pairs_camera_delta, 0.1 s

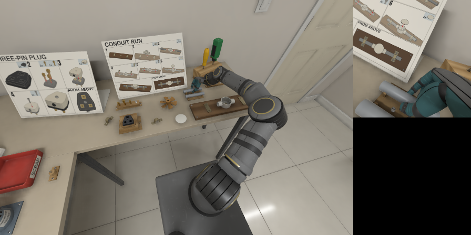R 98 -171 830, -42 63 65, -26 -77 58, 7, tips 13 25 104, 13 53 105, 5 37 61. Base. Head -16 53. Camera 578, 0 -60 -80

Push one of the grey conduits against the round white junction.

position x=+0 y=-2 z=-2 grip=-7 thumb thumb_x=+1 thumb_y=+13 thumb_z=-4 index index_x=+2 index_y=-13 index_z=-4 middle middle_x=+0 middle_y=+0 middle_z=-3 | base forward=+0 left=+0 turn_left=+0.0 | head pan=-0.2 tilt=-0.1
